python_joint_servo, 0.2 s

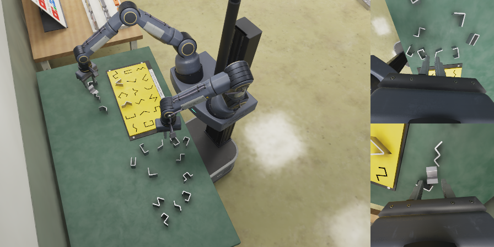R joints 17 45 -7 72 -17 57 -118, 546 -404 69, -1 0 -100, 96 27 -1, 46. L joints -9 23 4 108 -26 57 92, 422 162 171, 0 0 -100, 89 -45 0, 13. Torso joints 578. Base. Camera 871 778 1457, -36 -41 -84, -80 60 6
right.servo_j([0.290, 0.791, -0.116, 1.255, -0.294, 0.994, -2.060])
right.gripper.move(0.046)
left.servo_j([-0.160, 0.400, 0.078, 1.879, -0.450, 0.998, 1.606])
left.gripper.move(0.013)
torso.move(0.578)
base.move(0.000, 0.000, 0.000)

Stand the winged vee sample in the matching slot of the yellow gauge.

right.servo_j([0.285, 0.799, -0.126, 1.254, -0.286, 0.985, -2.067])
left.servo_j([-0.161, 0.399, 0.079, 1.879, -0.449, 0.999, 1.606])
